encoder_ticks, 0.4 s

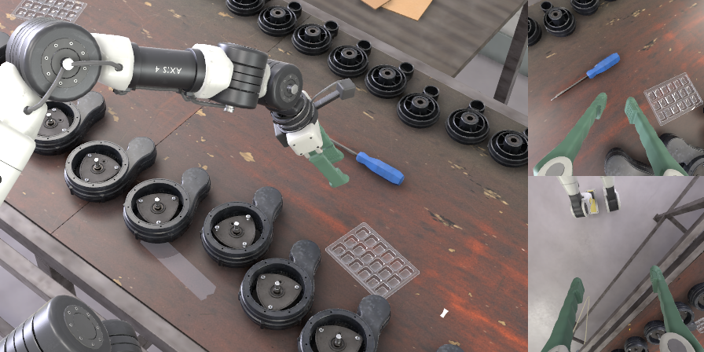R joints 166 -8 -87 94 -83 37 -164, 425 86 196, 0 0 -100, 0 100 0, 124. L joints -10 140 6 70 -17 28 -47, 781 633 78, 49 2 -87, 0 -100 -2, 36. Torso joints 254. Camera 503 -343 1241, 10 64 -77, 99 -12 3
3940,1952,1058,3116,1099,2472,178,124,1930,3638,2118,2841,1852,2370,1508,36,254

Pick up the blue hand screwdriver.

3939,1951,1058,3115,1099,2472,178,124,1836,3684,2046,2724,2033,2370,1131,36,255
